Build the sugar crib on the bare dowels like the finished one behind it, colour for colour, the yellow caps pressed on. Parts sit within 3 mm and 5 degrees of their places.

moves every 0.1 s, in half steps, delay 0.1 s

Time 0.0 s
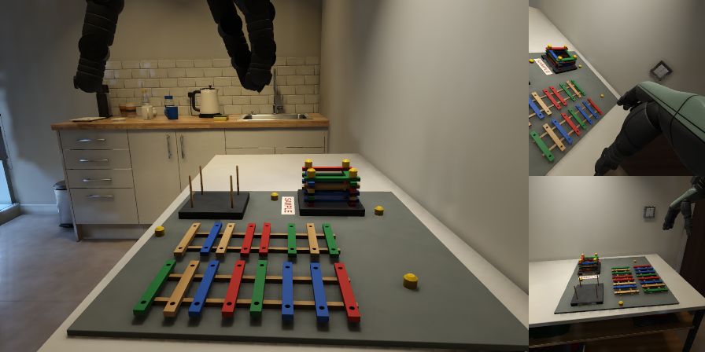C516 R477497325500600500598500521115t519487648i527625649m505626650r484626645e391503325

hold
B504500498
B513500491
B526500483
B537499476
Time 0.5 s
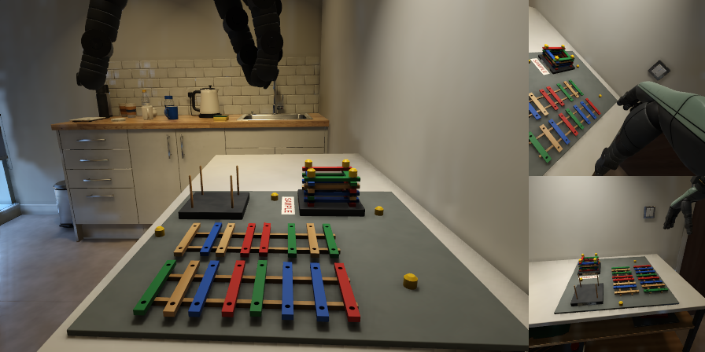C516 R479496323501600500598499520115t519487648i527625649m505626650r484626645e393503324

R510506500 B546499470
B551498467
R501500498 B552498467
B550499469
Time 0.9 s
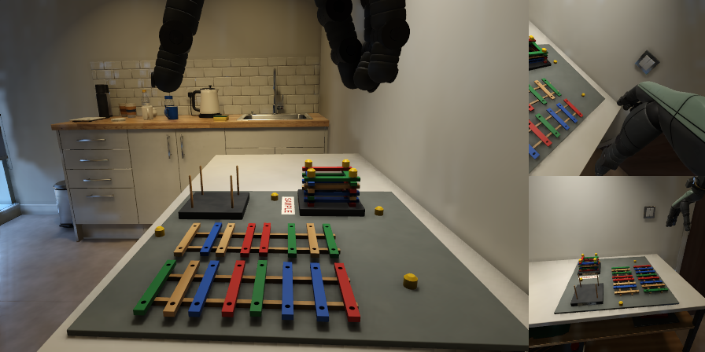C516 R499497309500600500599500510115t519487648i527625649m505626650r484626645e411503319

B545499473
B537499475
B526499482
R494496501 B513500492
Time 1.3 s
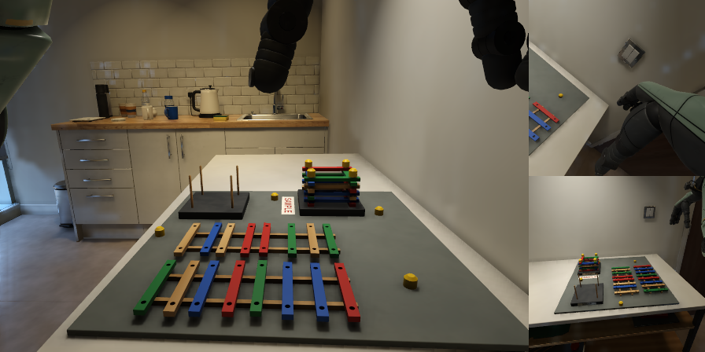C516 R515497296500600500600500502115t519487648i527625649m505626650r484626645e429503313

hold
hold
R496498502
hold
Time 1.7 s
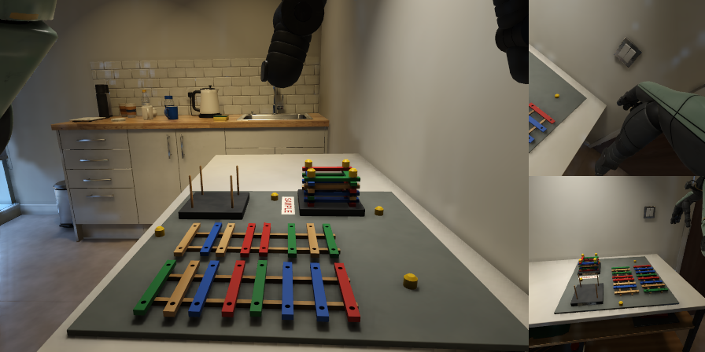C516 R516497295500600500600500501115t519487648i527625649m505626650r484626645e432503312

hold
hold
hold
hold
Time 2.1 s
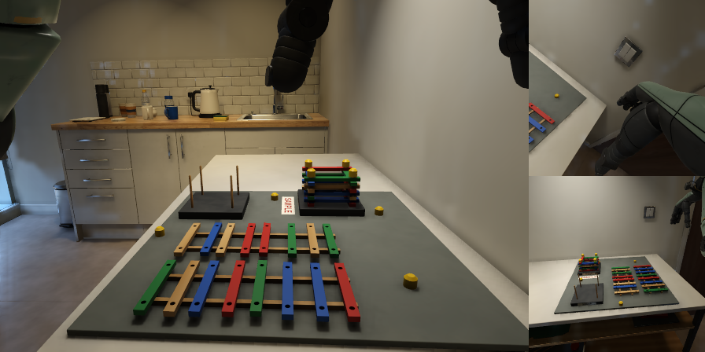C516 R516497295500600500600500501115t519487648i527625649m505626650r484626645e432503312

hold
hold
Rm500498500
Ri497500500m500477498r500488501
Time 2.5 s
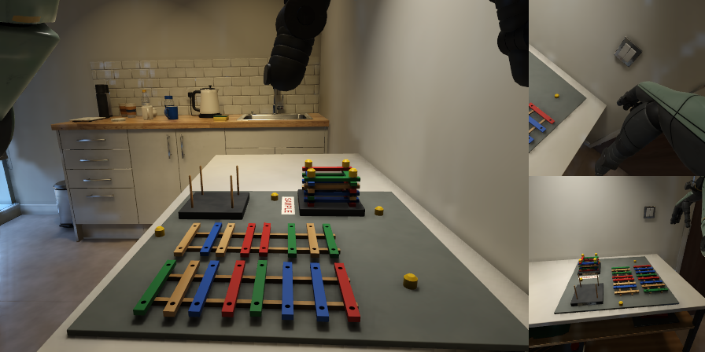C516 R516497295500600500600500501115t519487648i527625649m505626650r484626645e432503312

Ri495500500m501448482r500451492
Ri493500499m502436455r501430465
Rm502455450r503442438
Rm502481465r502473446
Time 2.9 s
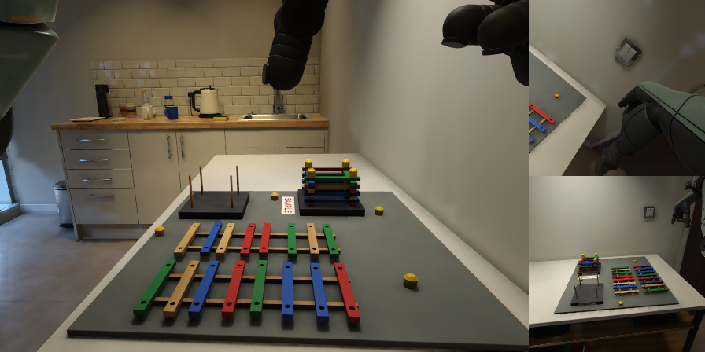C516 R516497295500600500600500501086t519487647i521622649m506562618r485562623e432503312

Rm501496487
Rm500498492r501500491
Ri500501500m500500494
R497504508t500503501i500497500m500500496
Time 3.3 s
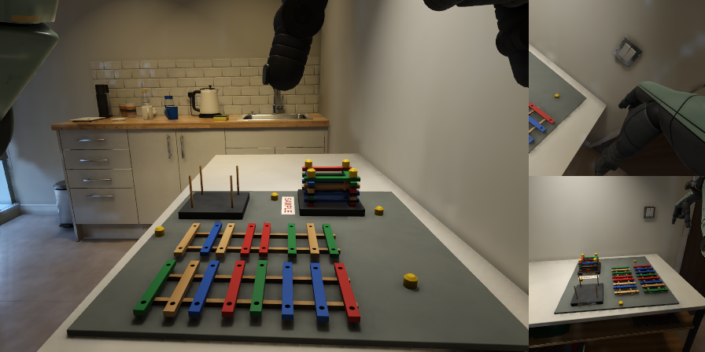C516 R516497295500600500600500501080t520487647i520621650m508552592r487548580e432503312

R494512520t500507501i500493500
R487524540500502500500t500510501i500491500
R481536562t500511500i500491500
R477546579500502500500t500510500i500490500
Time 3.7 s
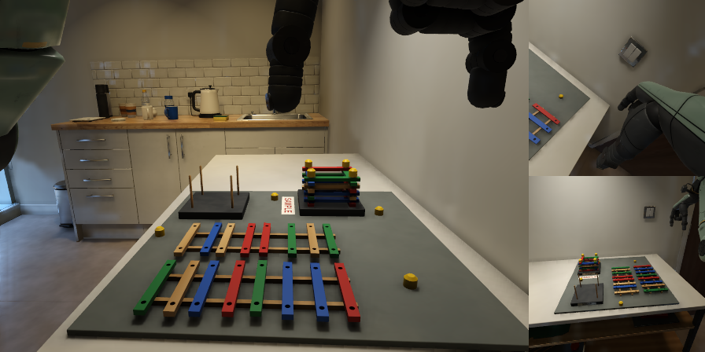C516 R514501301500600500600500500067t520496649i520612650m508553590r487548580e430506315

R474548584500504500500t500510500i500490500
R473550586500504500500t500510500i500489500
R473550586500504500500t500511500i500489500
R475552585502504501500t500511500i500489500
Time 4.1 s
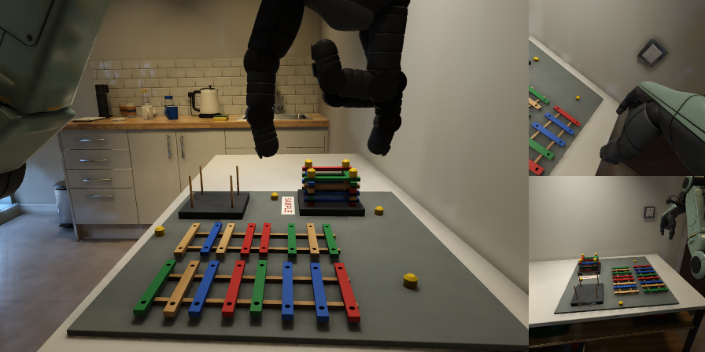C516 R508512320501600500600499498048t520509649i520599650m508553590r487548580e421516327

R475552585502504501500t500510500i500490500
R473550586500504500500t500510500i500490500
R473550586500504500500t500510500i501489500
R474550584500506500500t500510500i501489500
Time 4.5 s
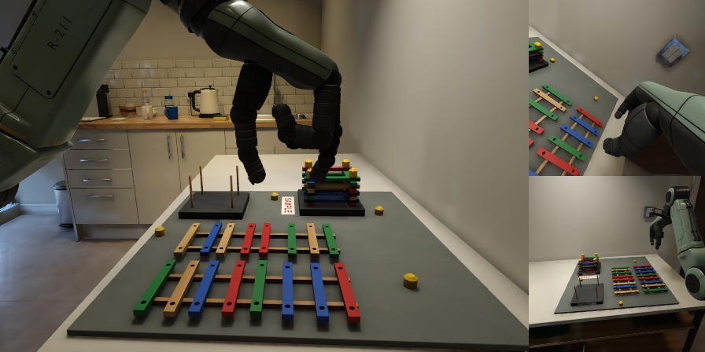C516 R503523339501600500600499494028t520522649i520586650m508552590r487548580e410523337

R474552584t500510500i500495500
R473552586502504501500t500510500i500495500
R473550586502504501500t500502499i500495499
R474550584500504500500t501511497i502484496m500500497r500500498
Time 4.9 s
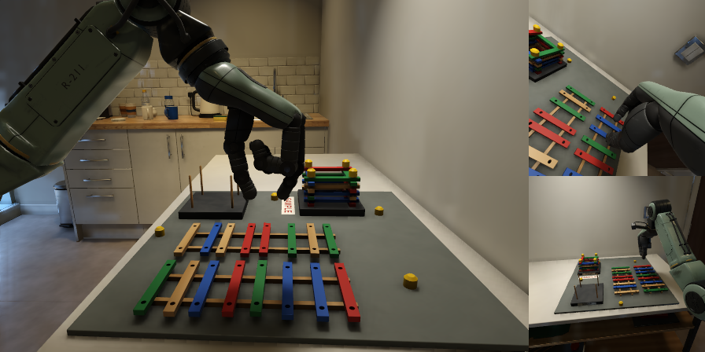C516 R496535358500600500600500490012t520534649i521577650m508552590r487548580e399528345

R474552584500504500500t500502500i500499500m501500500r499500500
R475550582m500500501r500500501
R475548578502502501500t499497501i499505502r500500501
R480544564t500509497i501491497m500500498r500500498
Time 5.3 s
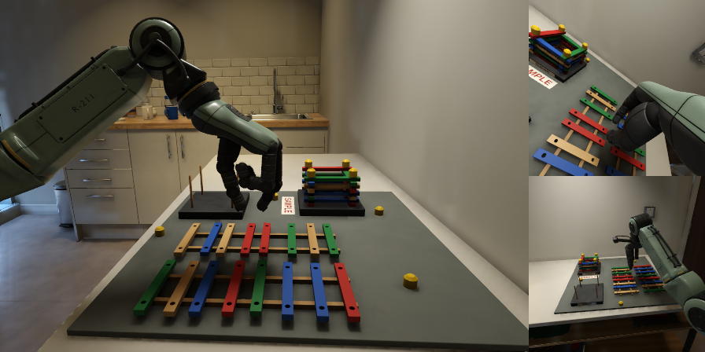C516 R491546377500600499599500488007t520536648i521573650m508552590r487548580e391530349

R485542546t500501500i500501500m499500500r500501500
R491534528t500500501m500500501r500500501
R498524511501500498500m500500501
R499514502
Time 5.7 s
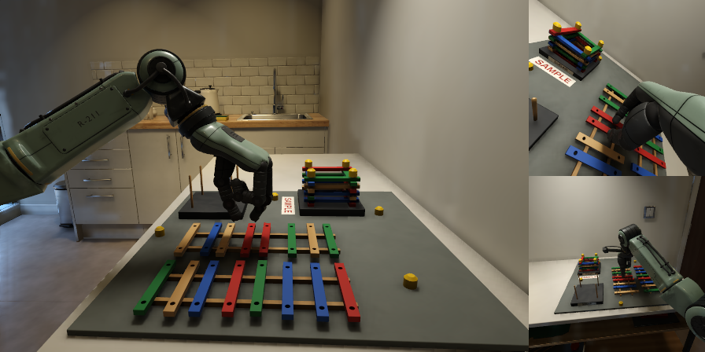C516 R488554386500600500599500487005t520538648i521573650m508553590r487548580e387531351

hold
hold
R500502500
R503512499
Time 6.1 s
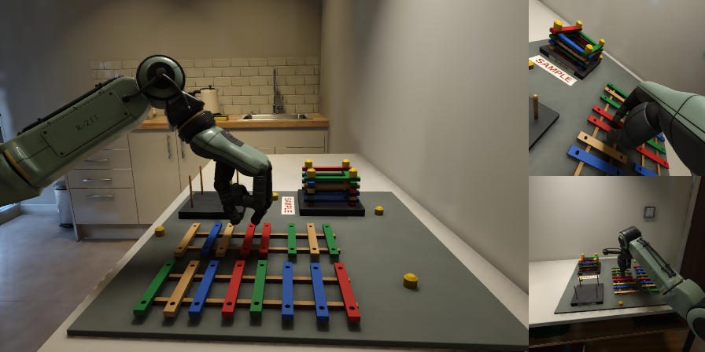C516 R488556386500600500599500487006t520538649i521574650m508553590r487548580e386532351

R506522502
R506532502
R503538499
R501528498
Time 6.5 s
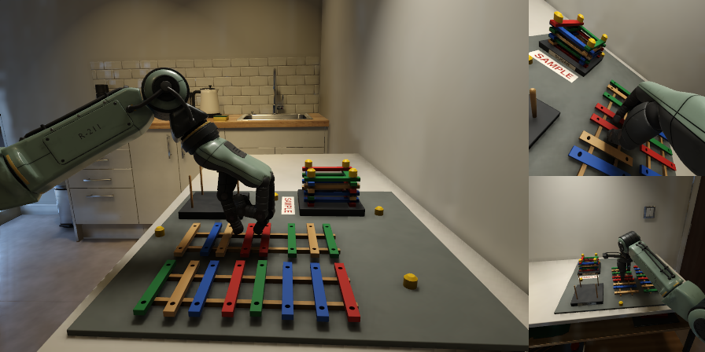C516 R489561386500600500599500487006t520538649i521574650m508553590r487548580e385532350

R500516500
R500508500
hold
hold
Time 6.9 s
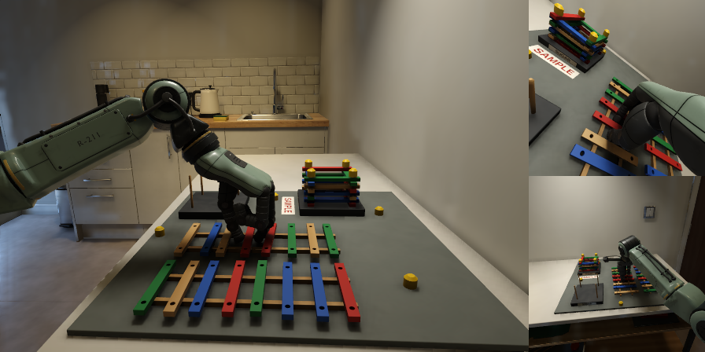C516 R489564386500600500599500487006t520538649i521574650m508553590r487548580e384532350

R500502500t500504500i500498500
Rt500506500i500496500
hold
R500502500t500507499i500496500
Rt500504499i500499500
R503500499t501508498i501495499m500500499r500500499
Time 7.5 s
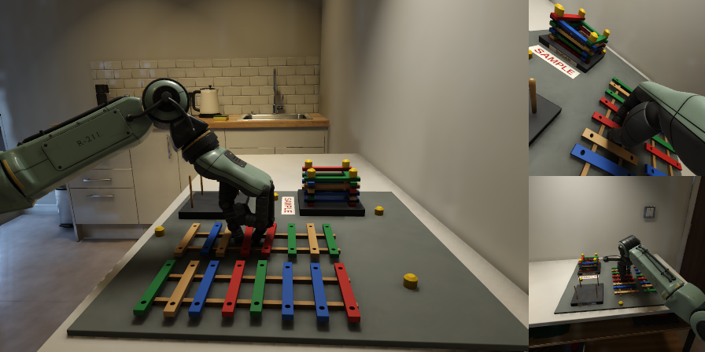C516 R489564386500600500599500487003t519540650i521571650m508553590r487548580e384532350

R502490501t501512496i501491497m500499496r500500496
R501474503t501514495i502487495
R498446506t501513496m500500496r500500496
R497422515t501513496m500500496r500500497
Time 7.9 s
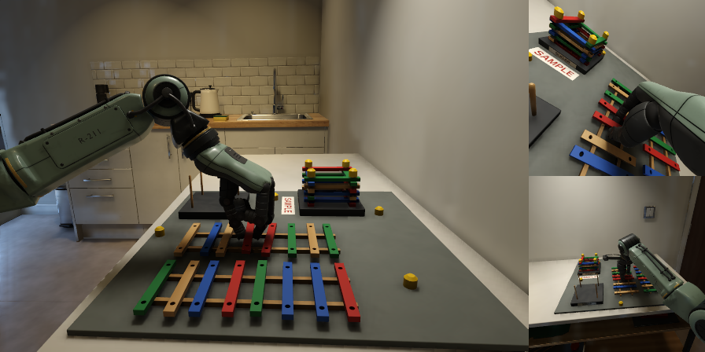C516 R489563387500600500599500487000t519543649i521571650m508552587r487548577e385532350

R495414525m500500496r500500497
R493416534499500502500t502514496m500500496r500500497
R491428552m500500496r500501497
R488446567
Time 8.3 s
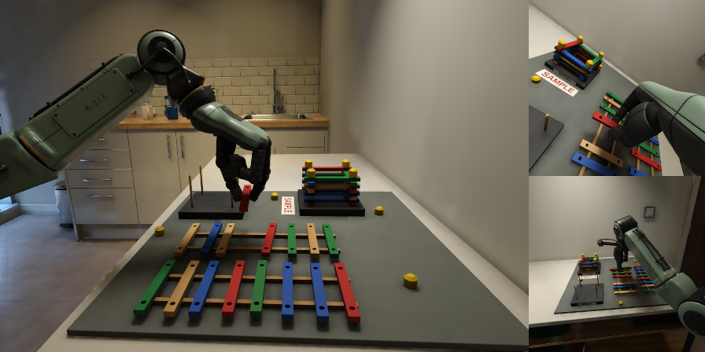C516 R488546391501600500599499487000t519543649i521570650m508552582r487548573e391529355

R483468581499502502500t502513496m500500496r500501497
R481486591
R480496596
R482498592m500502499r500501498
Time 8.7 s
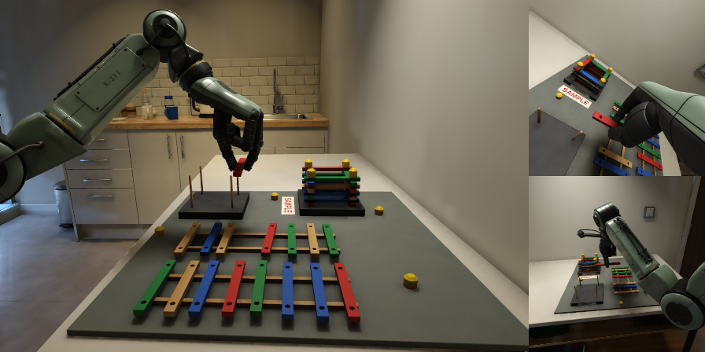C516 R485536406500600499599500486000t519543649i521570650m508552578r487550570e397526366

R484500579500498500500
R485500567
R490504554
R493508539
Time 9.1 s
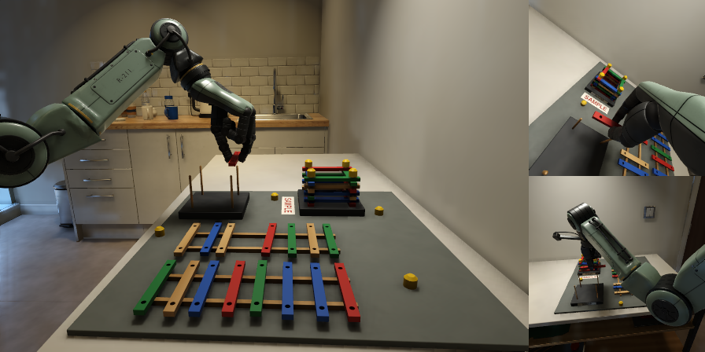C516 R481536427500600499599500487000t519543649i521570650m508554576r487551567e398522375

R494510523
R499510509500500500500
R500508500
hold
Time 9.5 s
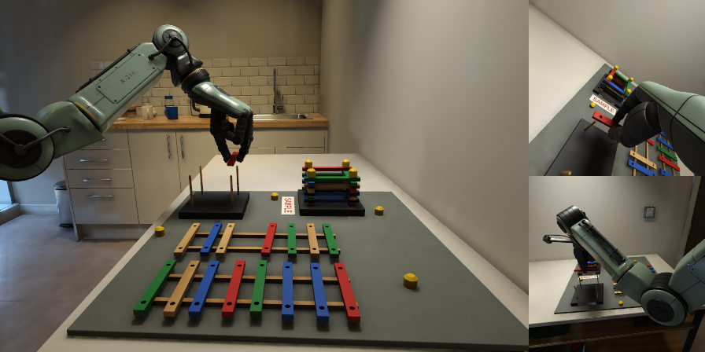C516 R480537433500600499599500487000t519543649i521570650m508554576r487551567e398521378

hold
hold
R500512500500504500500
R501524498500508500500
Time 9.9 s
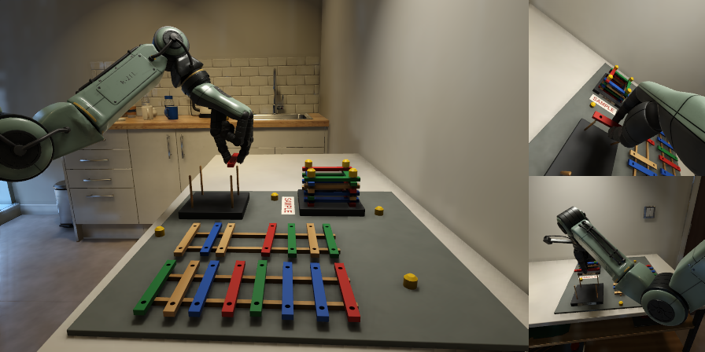C516 R480538433500600499599500487000t519543649i521570650m508554576r487551567e398521378

R501524498500506500500
R500516500
R500512500
R500512500
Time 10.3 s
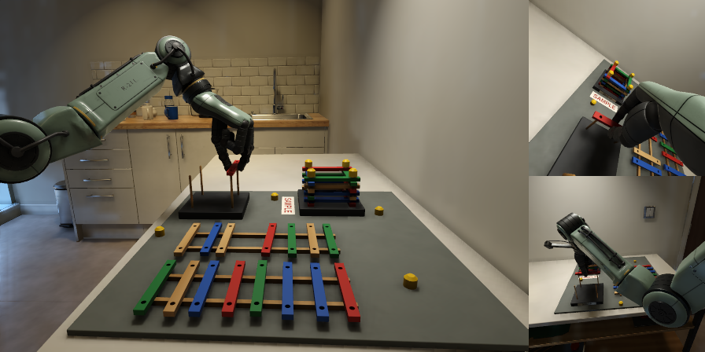C516 R480543433500600499599500483000t519543649i521570650m508554576r487551567e397522377

hold
hold
hold
R499508497
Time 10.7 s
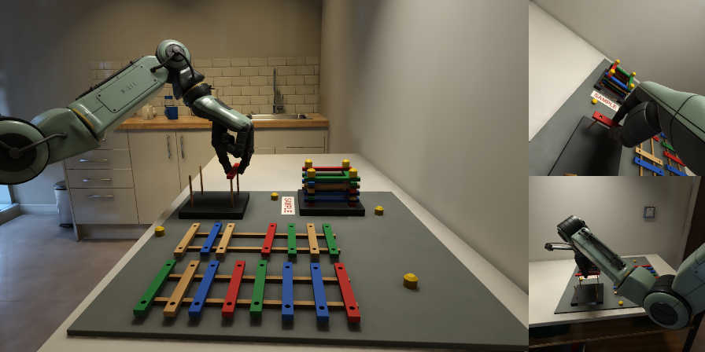C516 R480544433500600499598500483000t519543649i521570650m508554576r487551567e396522376

R499520497
R500534500
R500546500
R500550500
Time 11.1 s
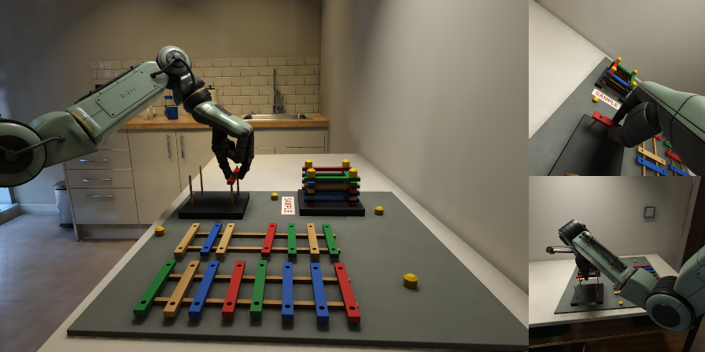C516 R480549433500600498598500483000t519543649i521570650m508554576r487551567e395523375

R500546500
R500532500
R500518500
R498508499
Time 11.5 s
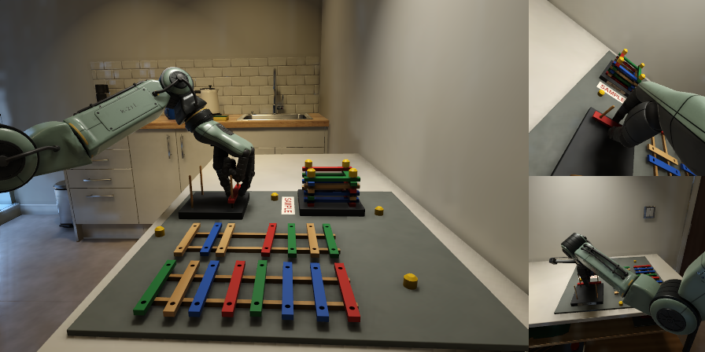C516 R480558433500600498598500483000t519543649i521570650m508554576r487551567e394524373

hold
hold
hold
Rt502510497i502490497r500501500
Rt501503499i501497499
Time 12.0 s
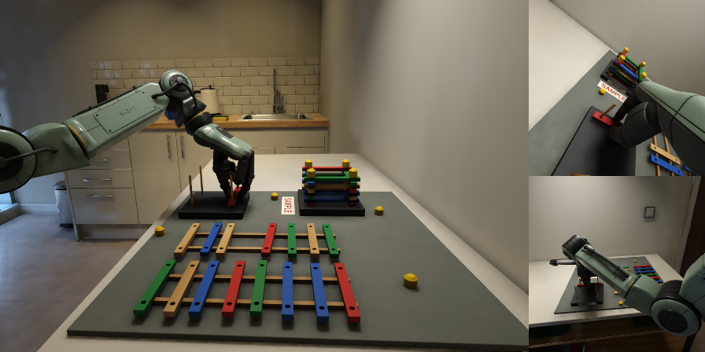C516 R480560433500600499599500483000t519543649i521570650m508554576r487551567e393524373

Rt500499500i500501500r500499500
Rr500499500
Rt500499500
Ri500501500
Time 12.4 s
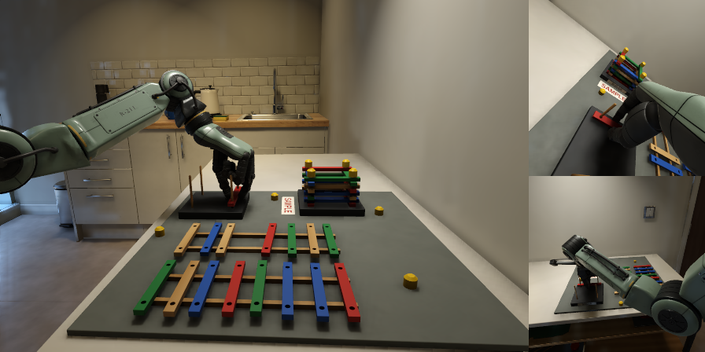C516 R480559433500600499599500483003t519541649i521572650m508554576r487550567e393524373

Rt500497500i499503500
Rt500494500i499506500m500499503r500499504
Rt500495500m500499504r500499506
Ri500502500m500499509r500498507
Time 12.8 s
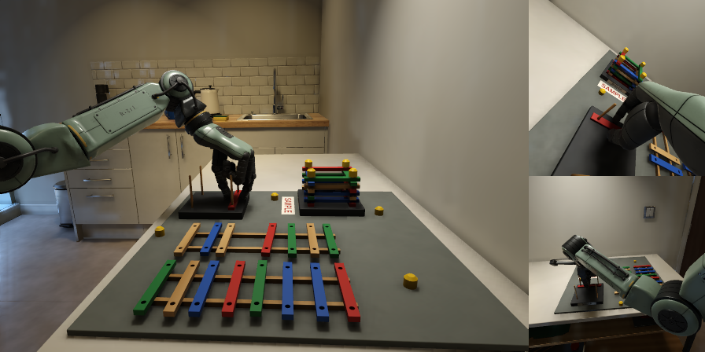C516 R480559433500600499599500483009t519537649i521576650m508554578r487550570e393524373

Rm500500506r500499507
Ri500499500m500501505r500500506
R500496500m500500503r500500504
R500484500m500500503
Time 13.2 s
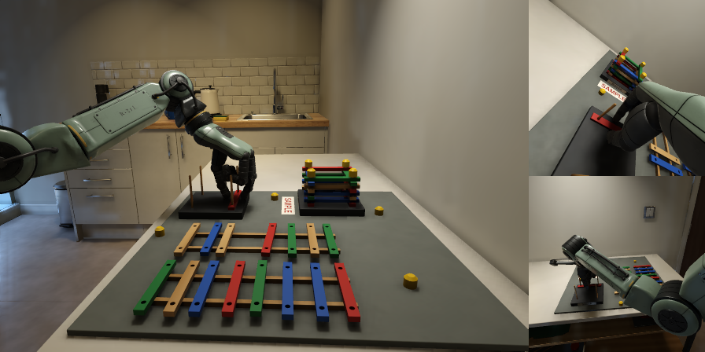C516 R480559433500600499599500483011t519535649i521577650m508553585r487548578e393524373

R500468500
R500444500m499500502
R502422497
R508422481m500499502
